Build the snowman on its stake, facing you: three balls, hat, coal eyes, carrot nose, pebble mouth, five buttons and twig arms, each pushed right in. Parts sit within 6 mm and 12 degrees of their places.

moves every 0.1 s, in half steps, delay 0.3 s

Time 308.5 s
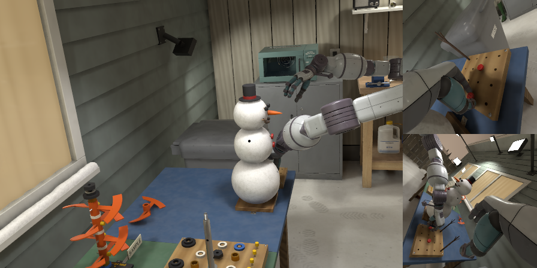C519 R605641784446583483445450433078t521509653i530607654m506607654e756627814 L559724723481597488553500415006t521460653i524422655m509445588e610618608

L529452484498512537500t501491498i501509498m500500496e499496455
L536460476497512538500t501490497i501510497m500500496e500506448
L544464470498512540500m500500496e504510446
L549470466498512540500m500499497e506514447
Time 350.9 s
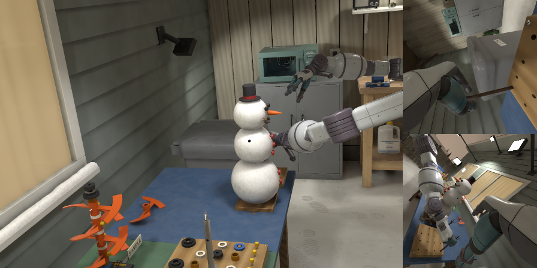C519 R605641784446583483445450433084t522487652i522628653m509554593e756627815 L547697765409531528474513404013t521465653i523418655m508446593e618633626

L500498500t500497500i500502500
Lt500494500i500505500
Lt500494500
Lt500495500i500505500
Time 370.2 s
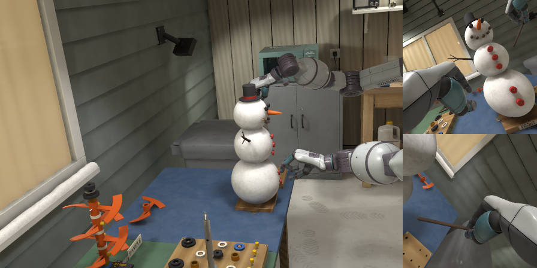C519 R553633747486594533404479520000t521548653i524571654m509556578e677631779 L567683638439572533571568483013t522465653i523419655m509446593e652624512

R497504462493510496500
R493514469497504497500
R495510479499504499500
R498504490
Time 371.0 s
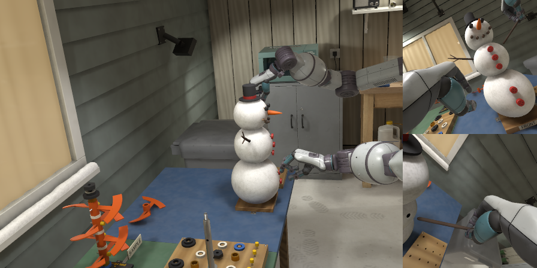C519 R555631738497597523408488537000t521548653i524571654m509556578e670630771 L567683638439572533571568483013t522465653i523419655m509446593e652624512

R495500473
R495504470
R495506479
R497510483
R497510486
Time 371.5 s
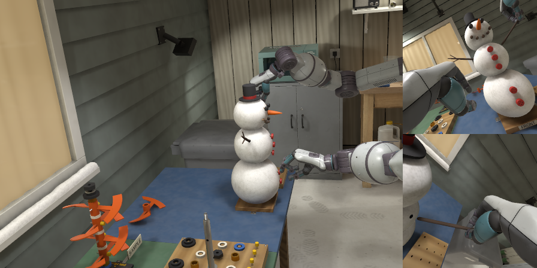C519 R555631735496597523408488537000t521548653i524571654m509556578e669630769 L567683638439572533571568483013t522465653i523419655m509446593e652624512

R498512487499500501500
R501512487497502503500
hold
hold
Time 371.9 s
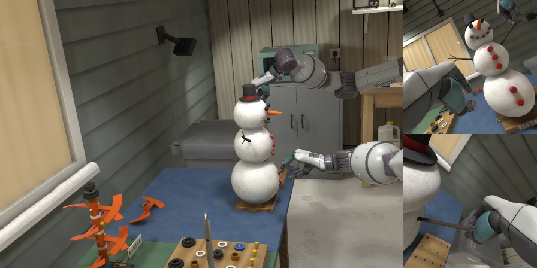C519 R554633732497597523408488537000t521548653i524571654m509556578e668631767 L567683638439572533571568483013t522465653i523419655m509446593e652624512

hold
hold
hold
hold
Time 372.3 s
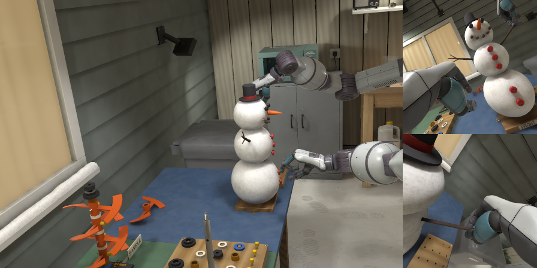C519 R554634730495598522408487538000t521548653i524571654m509556578e668632767 L567683638439572533571568483013t522465653i523419655m509446593e652624512

R498508490499502501500
R498516479e495504490
R495524468497502500500e492506485
R489522465
R489520468
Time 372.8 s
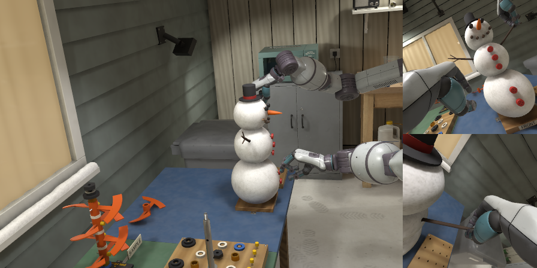C519 R554636728495598521409487539000t521548653i524571654m509556578e668633766 L567683638439572533571568483013t522465653i523419655m509446593e652624512

R491516472t501505498i501494498
R495508485t500502499i500498499
Rt500499500i500501500
hold
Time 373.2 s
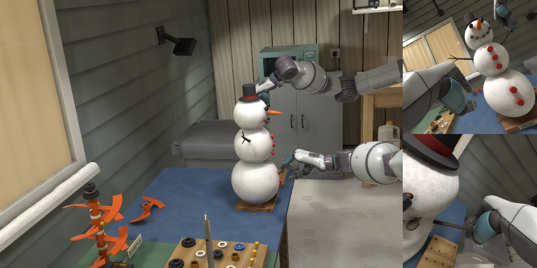C519 R552639722495598520409488539000t521548653i524571654m509556578e666634762 L567684638439572533571568483013t522465653i523419655m509446593e652624512

Rt500499500i500502500
Rt500498500
Rt500497500i499503500
Rt500491500i499507500m500500502
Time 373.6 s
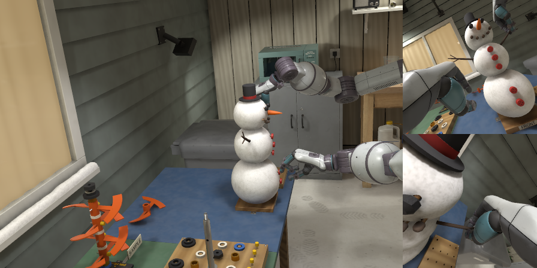C519 R552640721495598520409488539000t521547653i524572654m509556578e665634762 L567683638439572533571568483013t522465653i523419655m509446593e652624512

Rt500489500i498509500m500498509
Ri499507500m500499506
Rm500499509
Rm500500506
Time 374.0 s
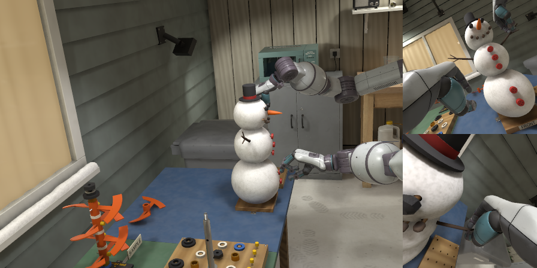C519 R552640721495598520409488539006t521540653i523578654m509555581e665634762 L567683638439572533571568483013t522465653i523419655m509446593e652624512

Rm500500507
Rm500500503
Rm500500502
hold
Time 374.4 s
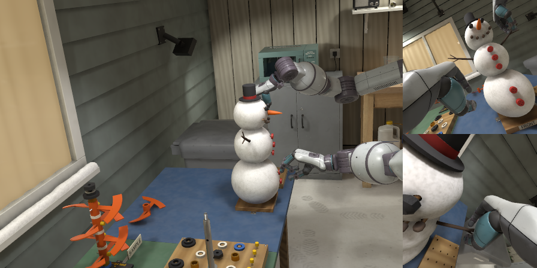C519 R552640721495598520409488539012t521535653i523582654m509554591e666634762 L567683638439572533571568483013t522465653i523419655m509446593e652624512

hold
R498474484 L528500491
R501448470 L559500481
R512426470 L584500472
R531432488 L597500468e539482465
R553458523e518490536 L601500469e539478465
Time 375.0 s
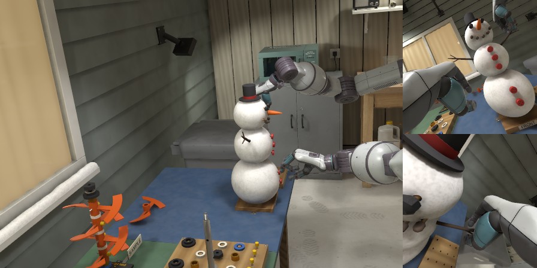C519 R551637720495598520409488539012t521535653i523582654m509554592e663632760 L570684637439572533571568483013t522465653i523419655m509446593e655624509

R570486557e546508562 L597500473
R580500578e562516575 L581500478
R583504578 L565500484
R583504575 L538502489
